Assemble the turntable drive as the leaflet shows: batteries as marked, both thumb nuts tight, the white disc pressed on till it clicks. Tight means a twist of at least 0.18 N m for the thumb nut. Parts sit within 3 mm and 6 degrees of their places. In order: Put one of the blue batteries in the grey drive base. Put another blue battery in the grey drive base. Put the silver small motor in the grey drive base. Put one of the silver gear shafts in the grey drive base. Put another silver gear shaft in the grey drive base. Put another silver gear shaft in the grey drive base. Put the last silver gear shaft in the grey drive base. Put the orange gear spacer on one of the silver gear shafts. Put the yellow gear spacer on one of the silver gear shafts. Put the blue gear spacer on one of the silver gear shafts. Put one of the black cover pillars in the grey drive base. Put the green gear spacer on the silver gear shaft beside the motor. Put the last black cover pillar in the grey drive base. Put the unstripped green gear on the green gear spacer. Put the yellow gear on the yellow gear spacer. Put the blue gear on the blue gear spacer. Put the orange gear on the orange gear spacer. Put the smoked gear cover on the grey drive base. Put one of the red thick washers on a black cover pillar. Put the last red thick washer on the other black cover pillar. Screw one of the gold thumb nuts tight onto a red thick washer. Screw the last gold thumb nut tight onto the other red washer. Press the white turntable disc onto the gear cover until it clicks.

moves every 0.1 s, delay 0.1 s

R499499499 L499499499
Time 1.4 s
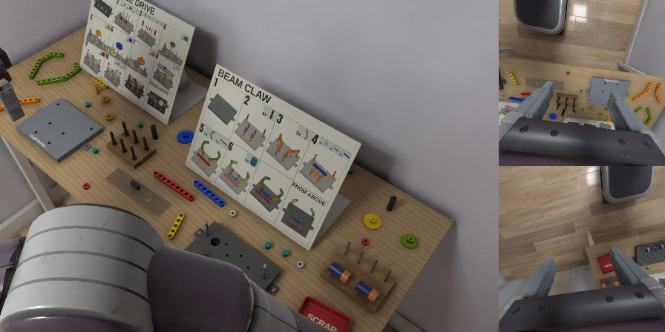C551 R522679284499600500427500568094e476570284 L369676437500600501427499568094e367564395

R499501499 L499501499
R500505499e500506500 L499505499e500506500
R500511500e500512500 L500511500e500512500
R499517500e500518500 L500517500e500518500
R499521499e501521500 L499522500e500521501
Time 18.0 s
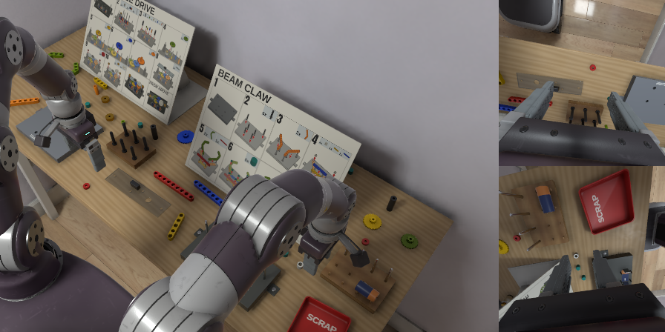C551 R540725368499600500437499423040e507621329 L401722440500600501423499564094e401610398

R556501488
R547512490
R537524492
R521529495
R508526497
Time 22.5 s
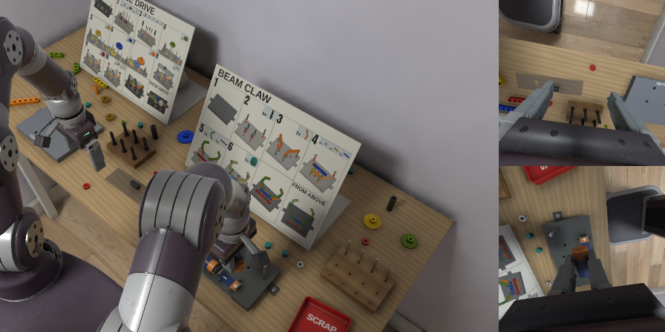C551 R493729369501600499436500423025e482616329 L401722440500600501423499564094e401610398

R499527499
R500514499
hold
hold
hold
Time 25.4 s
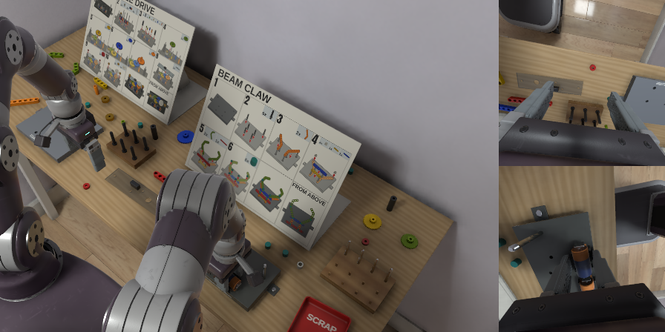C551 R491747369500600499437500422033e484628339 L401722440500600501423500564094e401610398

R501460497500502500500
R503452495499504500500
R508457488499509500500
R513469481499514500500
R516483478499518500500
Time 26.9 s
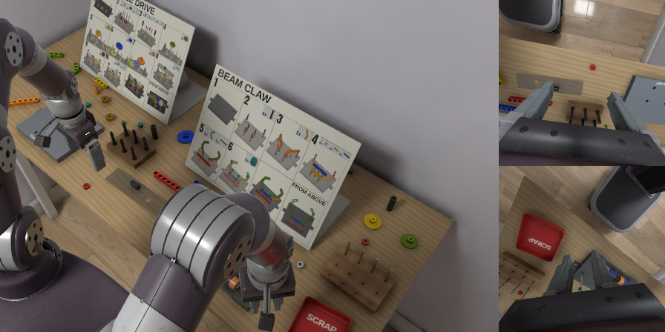C551 R511723343500600500401500488033e490606315 L401722440500600501423499564094e401610398

R517499477500519500500
R517498476500519499500
R517498476499519499500
R517498477499519499500
R516499477500519500500
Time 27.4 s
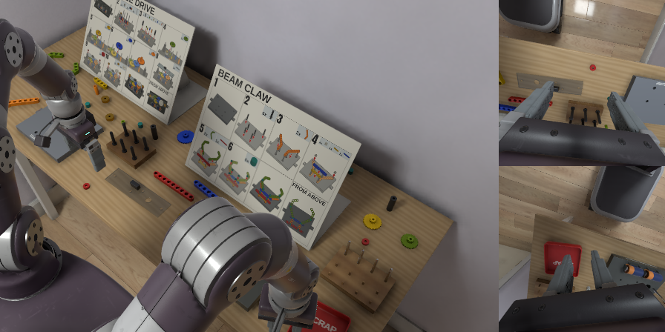C551 R519723332500600500403500523033e494605309 L401722440500600501423500564094e401610398

R517499476500519500500
R517498476499519499500
R516498477499519499500
R515498479500517500500
R512499482500514500500
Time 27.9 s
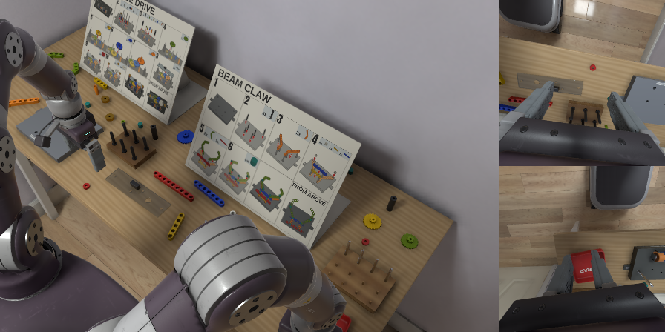C551 R528722320500600500416500554033e497604304 L401722440500600501423499564094e401610398

R509499487499510500500
R505499493499505499500
hold
hold
hold
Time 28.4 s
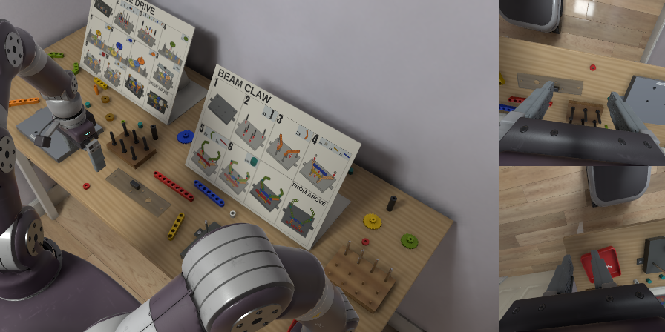C551 R531722316501600500423501563033e499604301 L401722440500600501423499564094e401610398

B503501500
B513503500
R500500500 B527505500
B541508500
B551510500
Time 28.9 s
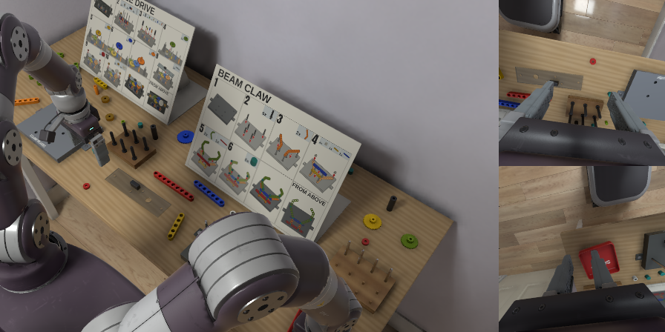C551 R534722322501600500423501563033e501604306 L404722445500600501423499564094e403610402

B558511500
B561512501
B561512501
B554511500
B546509500
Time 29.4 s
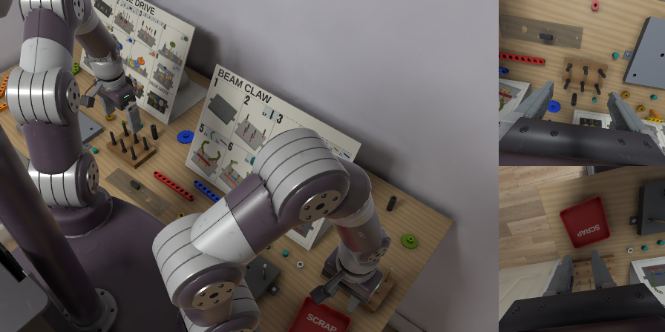C551 R549722350501600499423501563033e516604333 L419723474500600500423499564094e417610429

B535507500
B522504500
hold
hold
hold
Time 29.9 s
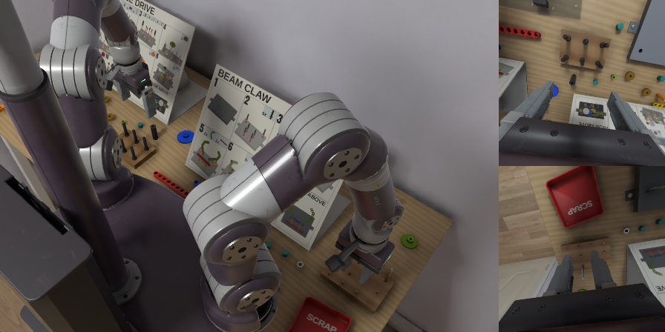C551 R556722362501600499423501563033e523604347 L425723485500600500423500564094e425610443

hold
hold
hold
hold
hold
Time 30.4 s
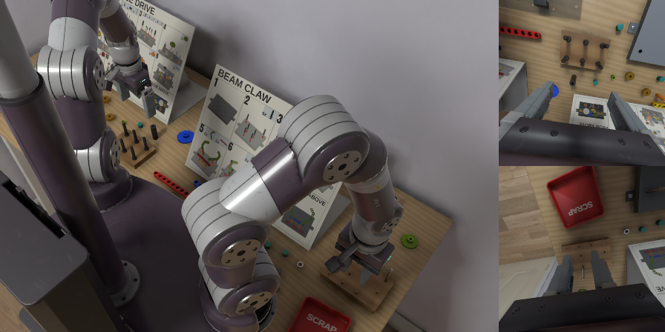C551 R556722362501600499423501563033e524604347 L425722485500600501423499564094e425610443

L505496499500504500460
L511493501500508500460
L517490502500512500460
L522488502500515500483
L524486502500516500500
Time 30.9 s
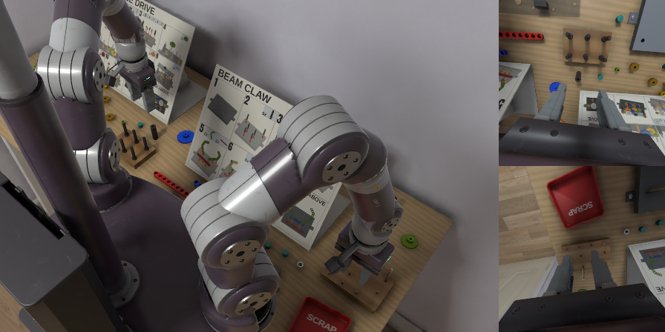C551 R555722361501600499423501563033e523604347 L431720486500600501432499574045e427609442

L524486502500517499500
L524486502500517499500
L525486502500517499500
L525486502500517500500
L525486502500517500500
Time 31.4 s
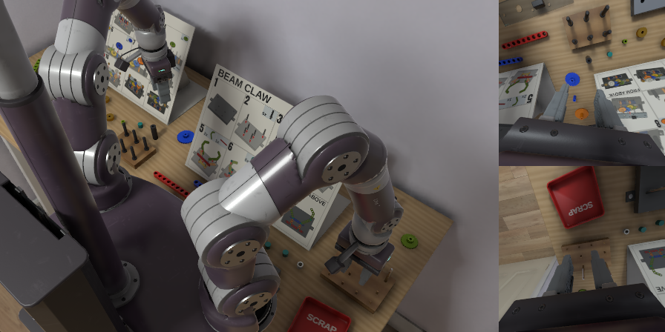C551 R555722361501600499423501563033e523604347 L444712487500600501458499591045e433607439

L525486502500517499500
L525486502499518499500
L524487502499517500500
L524486502500517499500
L524486502500517499500
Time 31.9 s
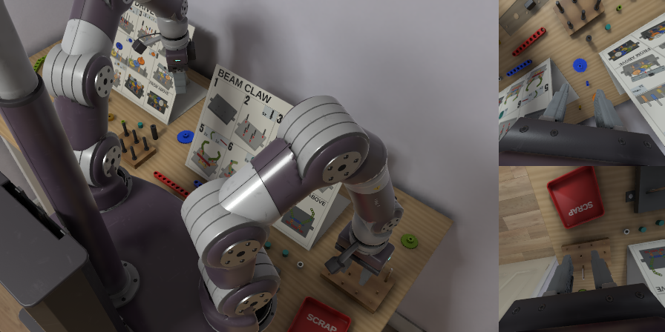C551 R556722361501600499423501563033e523604347 L457705489499600500489500599045e439606438

L522487502500515499500
L517490501500512500500
L512493500500509500500
L506496500
L501498500500501499500
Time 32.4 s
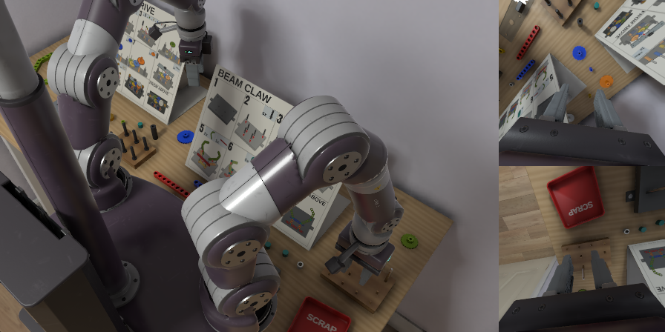C551 R556722361501600499423501563033e523604347 L467700490500600500512500599045e443606437

hold
hold
hold
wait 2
L499499498
hold
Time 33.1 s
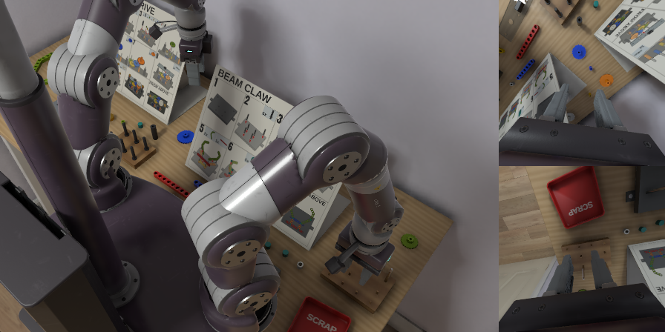C551 R556722361501600499423501563033e523604347 L467700490500600500512500599045e443606437

hold
hold
R505499509500500500505 L496502496500497500500
R511499520 L492505491500492500500
R518498532 L488509486500488500500
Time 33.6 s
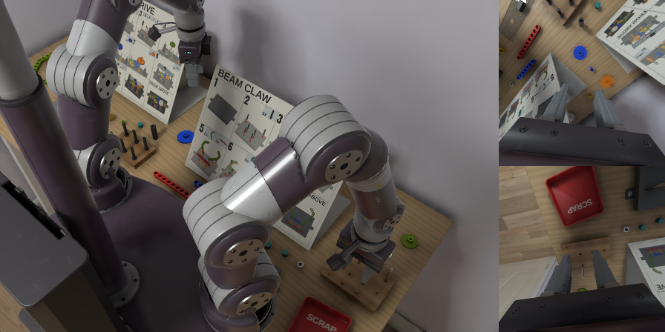C551 R557722364501600499423501563038e524605347 L466701488500600500508500600045e443605437

R522498539 L486511482500485500500
R524498543 L484512480500484500500
R525498546 L483513479500483500500
R526497546 L483513479500483501500
R526497546 L483514479499482501500
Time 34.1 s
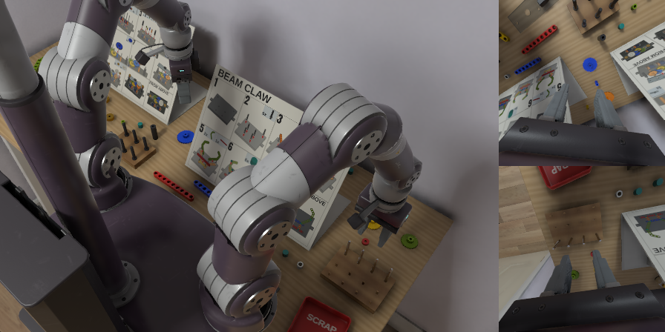C551 R569721385500600498423501563038e532610359 L458708479501600500480500598045e440603433

R525498545 L484514479499482500500
R523498541 L484513480500483500500
R518498533 L483513479500483500500
R513498523502500500500 L483513479500483500500
R507498512 L483513479500483501500
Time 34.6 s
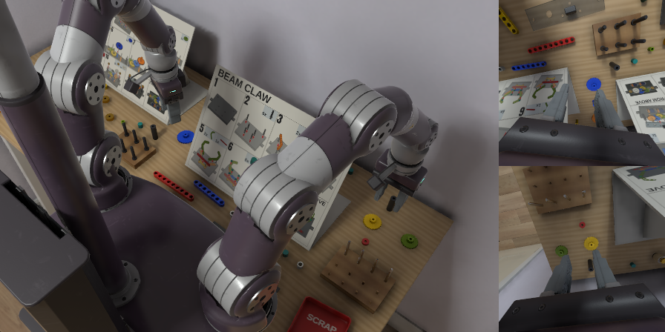C551 R581721406500600498423501563038e540619371 L450716469501600500450500587045e437603430

L484513480500483501500
L484513480500483500500
L485512481500485500500
L488509485499488500500
L492506489499491500500
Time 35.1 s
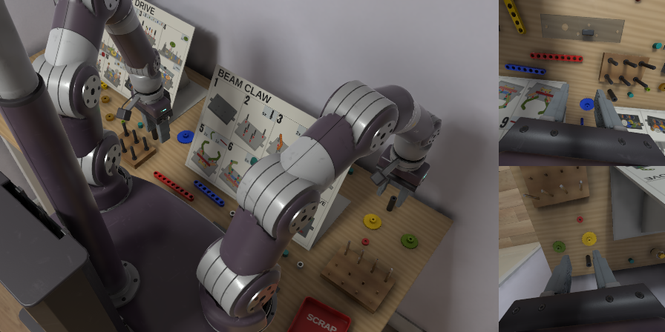C551 R582720408500600500423500563038e541620372 L442723459500600500427500568045e434603429

L495503494
L498500497500499501500
hold
L500499500
B501500500
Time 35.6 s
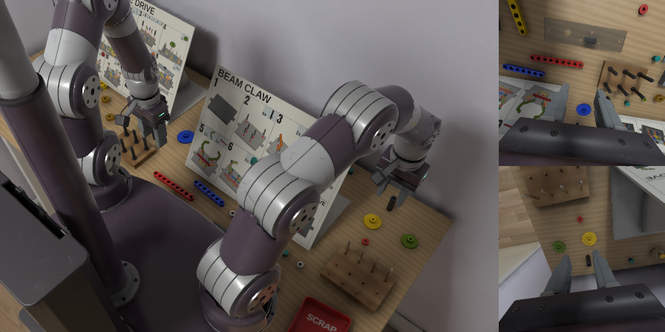C551 R582720408500600500423500563038e541620372 L440724457500600500423500564045e433604429

B509500501
B521501502
L501500501500500500500 B528501503
B524501503
B512500502
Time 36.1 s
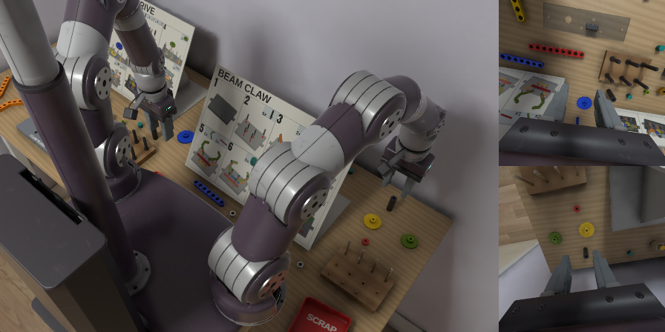C551 R587720416500600500422500563038e545620378 L445724464500600500423500563045e437604434

hold
hold
R499498498
hold
hold
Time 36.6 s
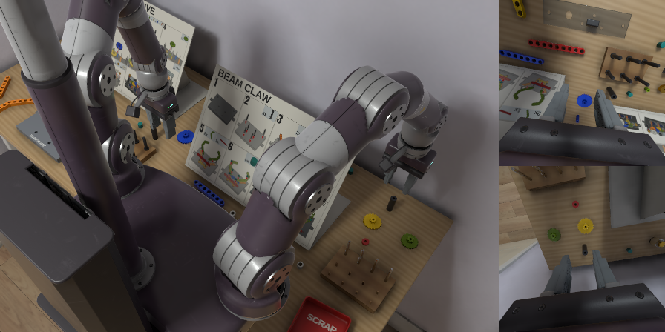C551 R587720417500600500422500563038e547620381 L445724464500600500423500563045e439604436

hold
hold
hold
hold
R500500501
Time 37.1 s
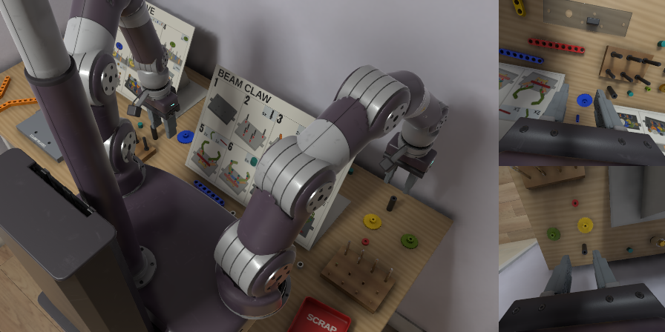C551 R588720417500600500422500563038e547620381 L446724465500600500423500563045e439604437

R498501505500496500500
R496503510500492500500
R493507518500488500500
R492509524500485501500
R490510527501482501500
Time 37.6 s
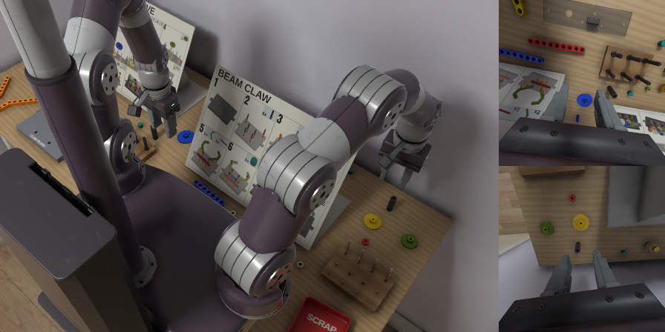C551 R586723423500600499414500552038e547622384 L446724465500600500423500563045e439604437

R490509528501482501500
R488509529501482501500
R486509530501481501500
R483507531502482500500
R479505530502484500500
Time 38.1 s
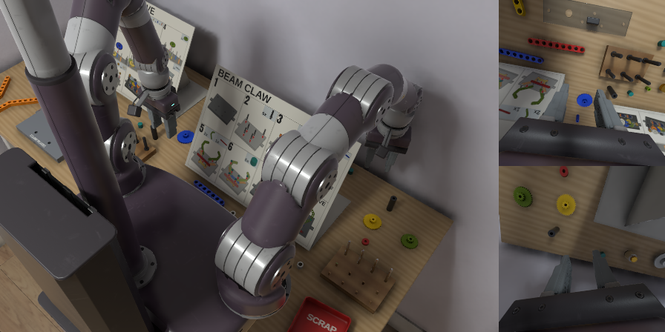C551 R580728439498600500402498521038e546630394 L446724465500600500423500563045e439604437

R474502530502486500500
R470501529501488500500
R467501528501490500500
R465502527500492499500
R466509523500493499500
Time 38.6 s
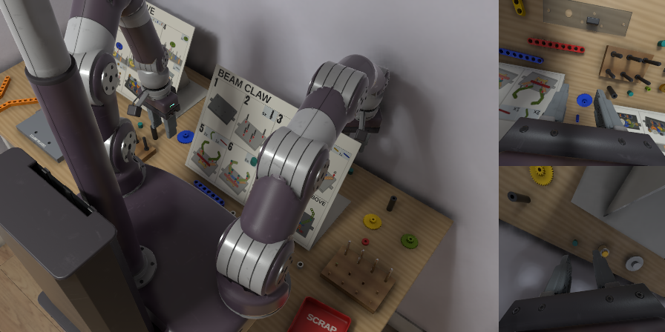C551 R565730455498600500400498498038e539635402 L446724465500600500423500563045e439604437

R468518520500494499500
R477523514500496499500
R487520507500498499500
R495512502
hold
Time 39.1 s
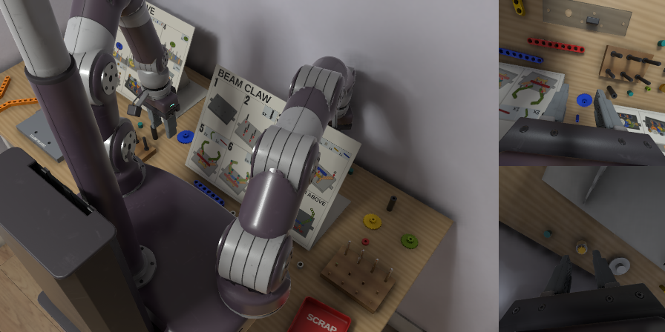C551 R553739463500600499401500490038e531642410 L446724465500600500423500563045e439604437

R500499499
hold
R500500499
R501507498
R501515496501500500497
R501519496
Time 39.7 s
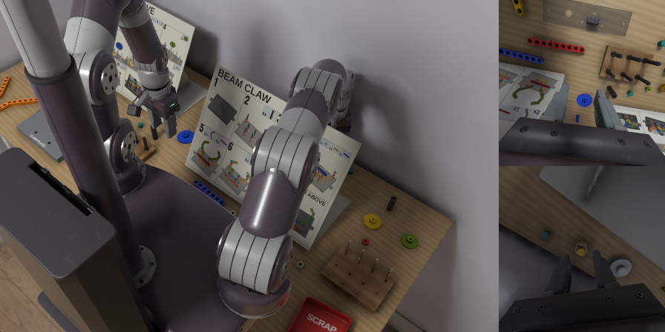C551 R553742463500600499401500490038e531644410 L446724465500600500423500563045e439604437

R501517498
R500515499
R500512499
R500507499
hold
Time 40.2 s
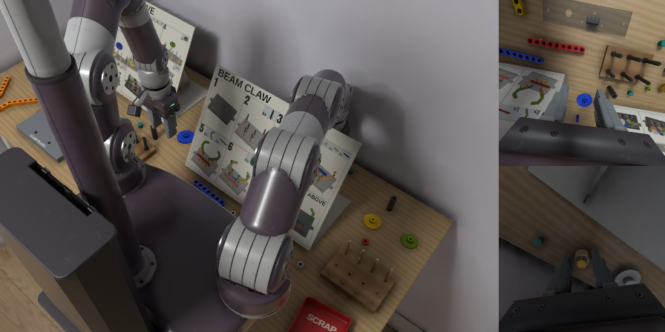C551 R553750462500600500401500490035e532649411 L446724465500600500423500563045e439604437

R500499499
R500499499500500499465
R500499499
R500499499500500500500
hold
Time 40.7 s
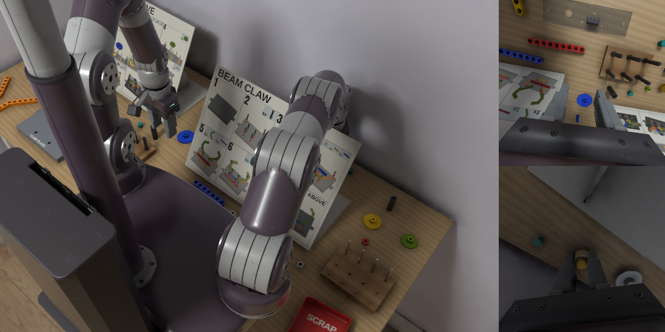C551 R553750462501600500401501490023e532650412 L446724465500600500423500563045e439604437

hold
hold
R500486499
R500472500500499500500
R499459502501497500500
R499452503501496500500
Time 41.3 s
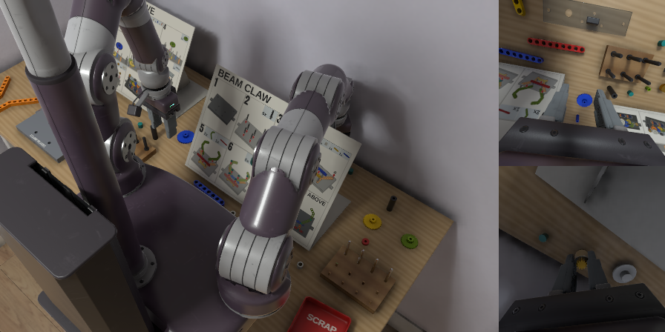C551 R553743462501600500401501489022e532646411 L446724465500600500423500563045e439604437

R499453502501495500500
R498456501501496500500
R496459499502496500500
R494458497503497499500
R491453493503497499500
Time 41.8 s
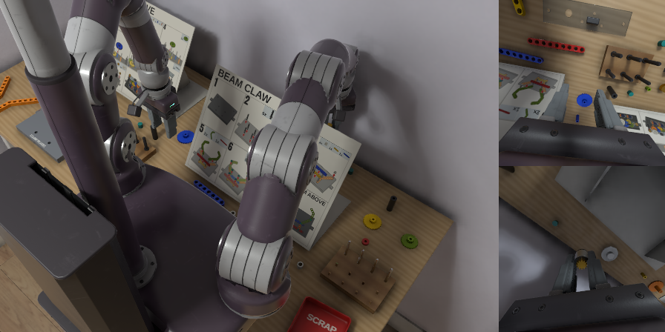C551 R552720463501600504402502481022e529631405 L446724465500600500423500563045e439604437

R487449490503497499500
R483447487504496499500
R481449485504497499500
R479453482504498499500
R477458481503498499500
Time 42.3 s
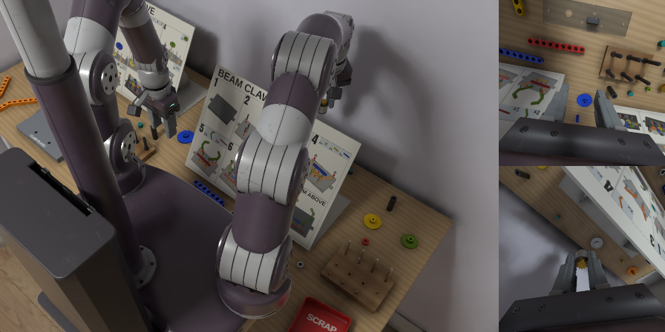C551 R544694458504599512403507477022e522612392 L446724465500600500423500563045e439604437

R476465481502498499500
R476472481501498499500
R474481479500498500500
R472489478499498501500
R470500477498498501500
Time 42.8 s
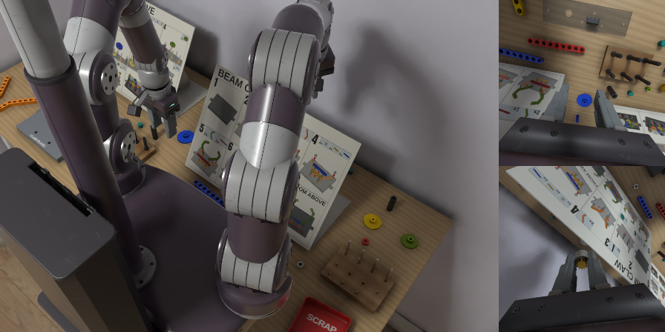C551 R532680448505599516404509474022e513600377 L446724465500600500423500563045e439604437

R467511476497498501500
R465523476496498501500
R464533477495498502500
R465540478495498502500
R467543480495498502500
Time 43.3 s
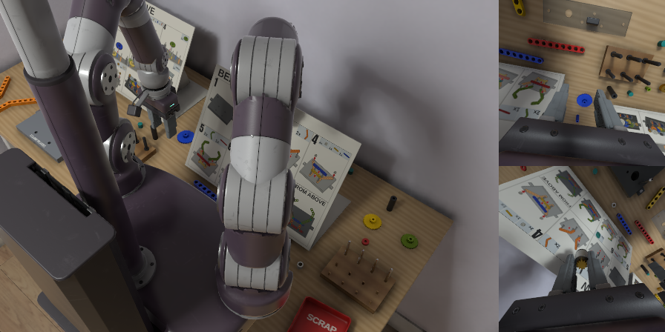C551 R514690436504599510405506470022e507598371 L446724465500600500423500563045e439604437

R469546482496498502500
R470547483496497502500
R471546483496497501500
R472543484496498501500
R478535487
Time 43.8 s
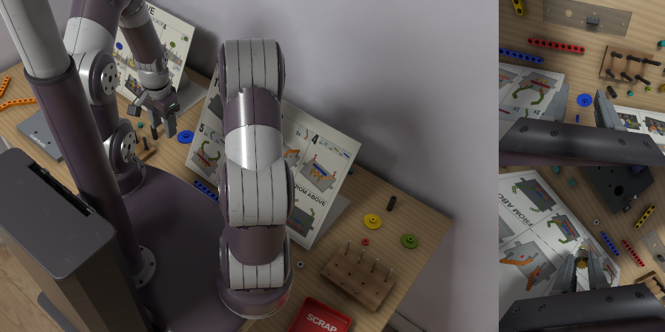C551 R499714428502600502406503466022e502605379 L446724465500600500423500563045e439604437

R485525491499499502500
R492513494
hold
hold
hold
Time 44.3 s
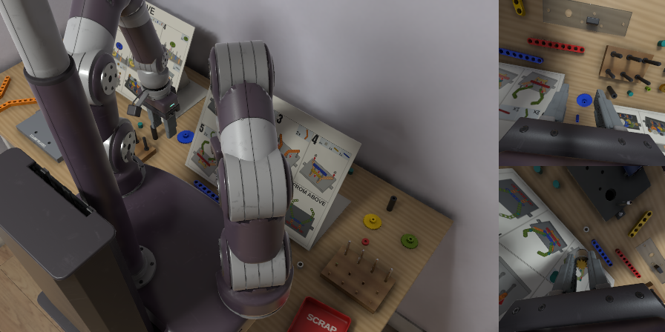C551 R493723425500600500407500464022e498610384 L446724465500600500423500563045e439604437

B496499500
B486497500
B471493500
B458490500
B447487500
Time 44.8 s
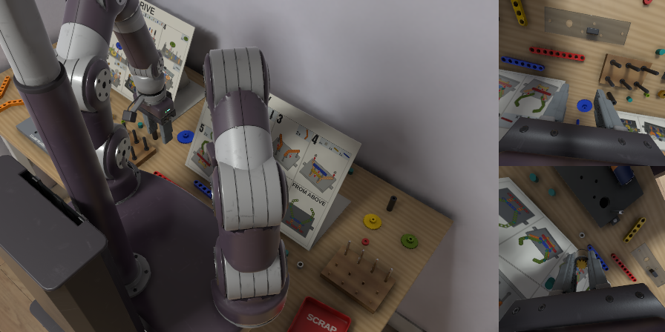C551 R490724418500600499407500464022e496610378 L442725458500600499423500563045e436604431

B443487500
B443487500
B450488500
B459490500
B473493500
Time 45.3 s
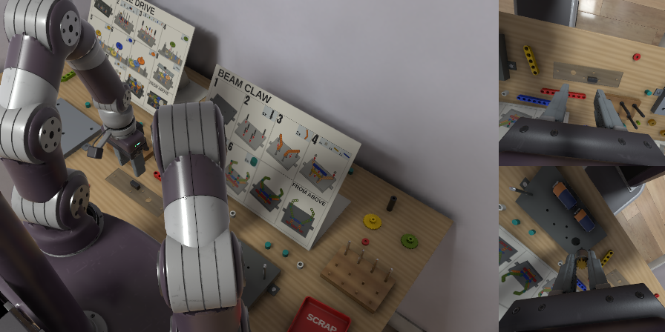C551 R477723391500600500407501464022e483610353 L429724431500600500423500563045e424604406

R502500501499500500500 B487497500
hold
hold
hold
hold
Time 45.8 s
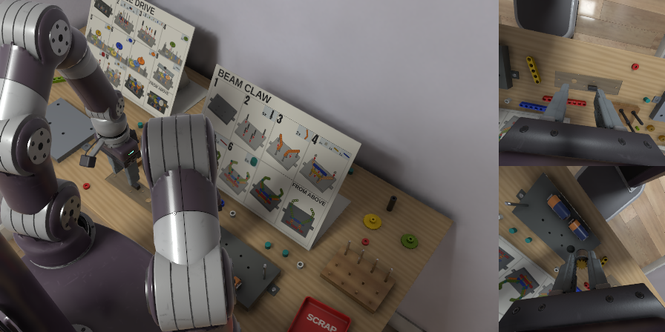C551 R475723387500600499407500464022e480610346 L427724427500600500423500563045e421604399

hold
R507499506
R514501514
R516512518
R515524516
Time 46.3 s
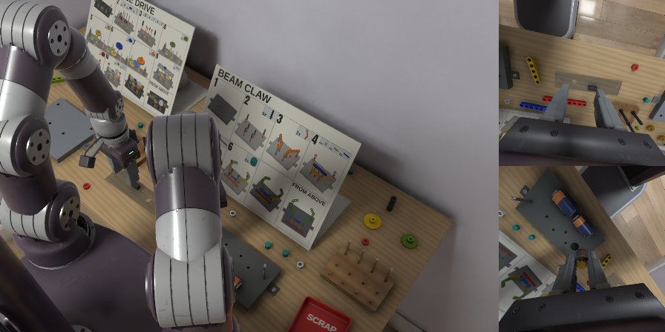C551 R478724391500600499407500464022e481611348 L427724427500600500423500563045e421604399

R509534509
R503538503
R500533500
R500524499
R500512498
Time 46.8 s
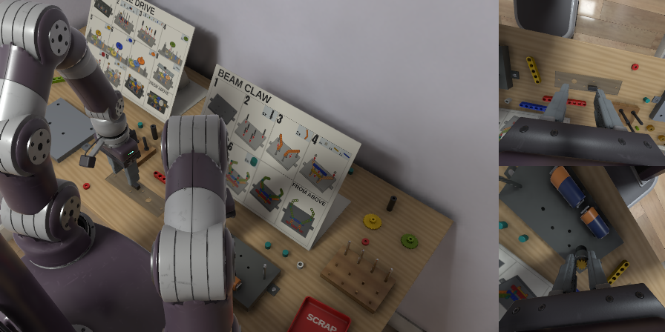C551 R481741395500600499407500464022e483623360 L427724427500600500423500563045e421604399

hold
hold
hold
hold
R501501500
R501503500
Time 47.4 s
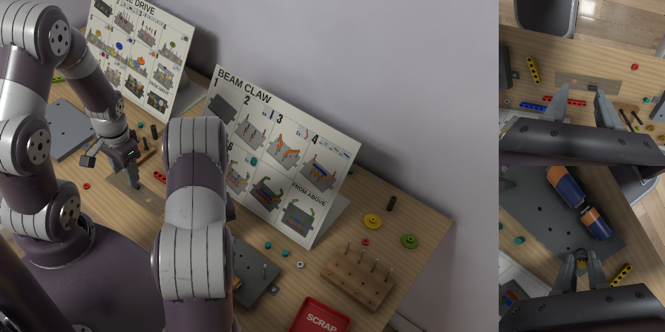C551 R481743394500600499407500464022e483625361 L427724427500600500423500563045e421604399

R501504500
R500505499
R500505499
R500504499
R500504499
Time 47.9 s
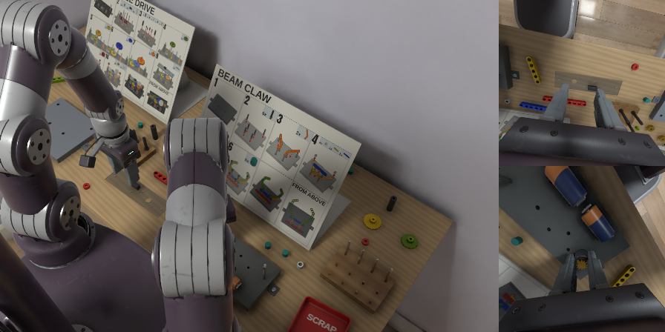C551 R482746395500600499407500464022e483627362 L427724427500600500423500563045e421604399

R500504499
R500505499
R500505498
R500504498
R500504499
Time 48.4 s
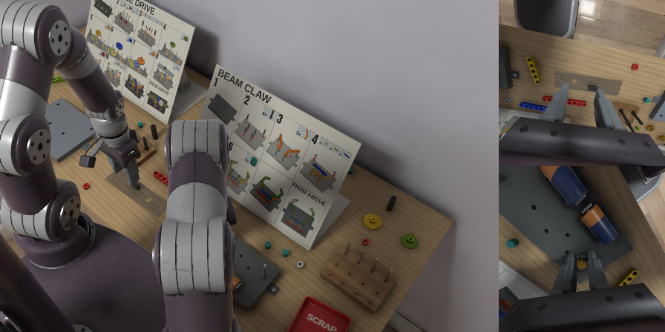C551 R482749395500600499407500464022e483629364 L427724427500600500423500563045e421604399

hold
R500499499
hold
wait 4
R500499499500500500515
R500497499500500500509
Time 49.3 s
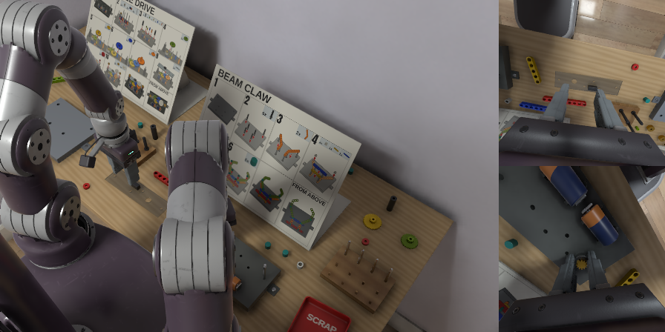C551 R482749395500600499407500464022e483630364 L427724427500600500423500563045e421604399

R500488498
R500475498
R502461498500501500500
R506453499500502500491
R519456498500507499500
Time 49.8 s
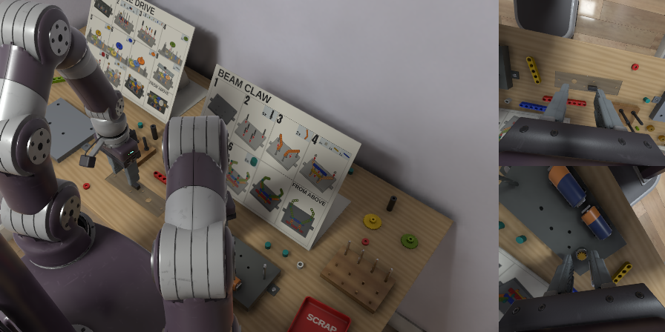C551 R482740395500600500406500465031e483622359 L427724427500600500423500563045e421604399

R532465496499512499500
R542480495499516500500
R547491494500518500500
R548498494500519499500
R548499494500519499500
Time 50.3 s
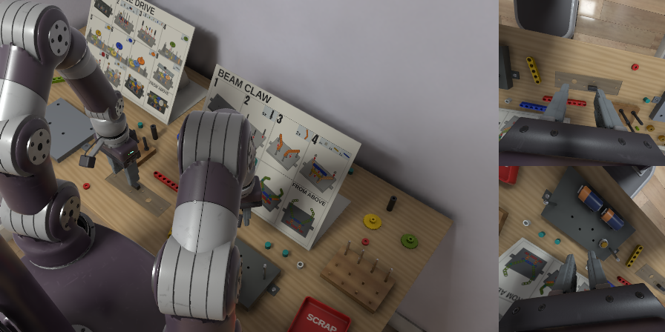C551 R498725393500600500401500486022e492613351 L427724427500600500423500563045e421604399

R548500494500519499500
R549500494500519499500
R549500495500519499500
R548499495500519499500
R548499494500519499500
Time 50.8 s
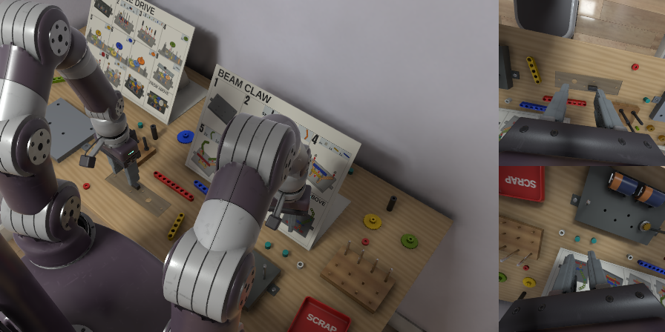C551 R523725391500600500402500520022e505614350 L427724427500600500423500563045e421604399

R548499494500519499500
R548500494500519499500
R548501495500519499500
R545504495500518499500
R540509495500515499500
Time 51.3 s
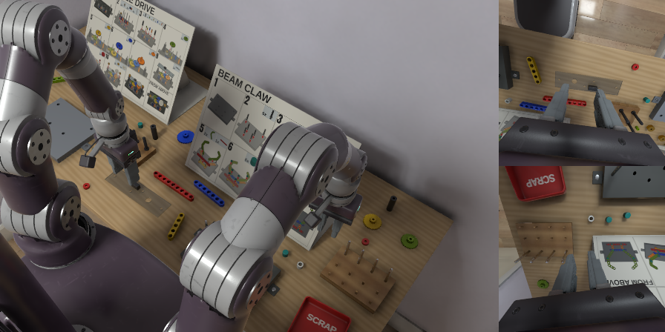C551 R548725389500600499414500552022e518619350 L427724427500600500423500563045e421604399

R525516497501509499500
R509519498
R501513499500501499500
R499505499
hold
